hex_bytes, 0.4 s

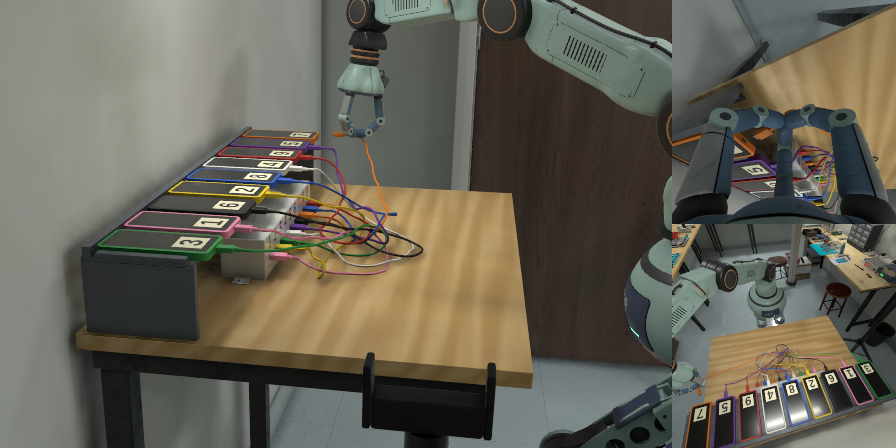R 40 362 1701, -12 99 -8, 45 -2 -89, 0, tips 0 -8 132, 7 4 132, -6 4 132. Base. Camera 474, 0 31 95, 100 -1 0

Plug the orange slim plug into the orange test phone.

78979A830800800800EFD800800800800800800800800800800800800
